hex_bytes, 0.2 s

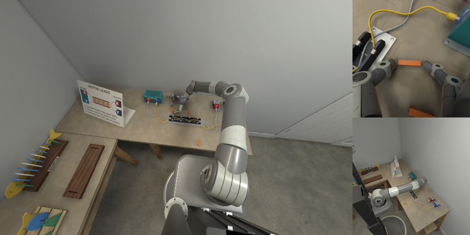R -27 869 640, -61 77 -20, -33 -2 94, 58, tips 0 -46 176, 30 126 156, 0 35 179, -30 126 156. Base. Camera 1693, 0 85 53, 100 0 0

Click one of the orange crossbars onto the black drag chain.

800800800800800800968800800800800800800800825801800800800800800800
